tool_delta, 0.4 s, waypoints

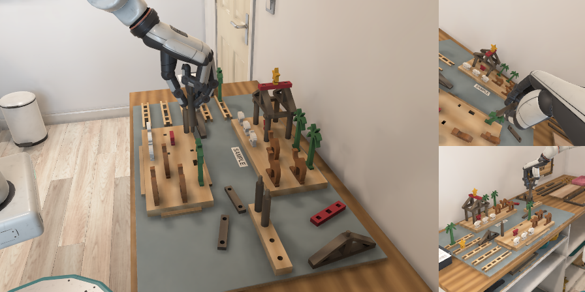R -72 351 750, 3 100 0, 98 -3 21, 9, tips 22 50 176, 34 80 178, 9 80 178, -14 60 80, -31 59 73. Base. Camera 630, -1 54 84, 100 1 0

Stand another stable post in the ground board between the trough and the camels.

R595458515500501499491t501511497i499495499m499493497r500500500l501500501
